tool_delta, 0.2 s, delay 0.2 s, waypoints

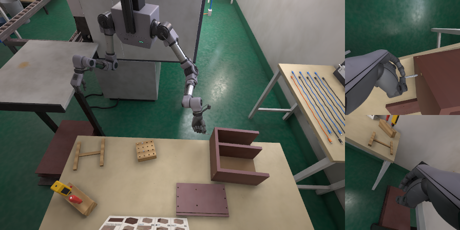R -640 945 938, 1 100 0, -30 0 -95, 20, tips 15 29 124, 22 65 125, 5 64 126, -11 40 66, -27 38 60. L 250 1006 615, 35 29 -89, 16 -96 -25, 0, tips 15 -37 109, 21 -52 110, 5 -44 67, -12 -41 60, -27 -39 54. Base. Camera 1855, 3 79 61, 100 -3 0

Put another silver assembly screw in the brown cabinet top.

R500500500500500500501t500500500i500501500m500500500r500500499l500500499 L507503503500501499501t501496498i500504498m500500500r500500500l500500499 B500500500
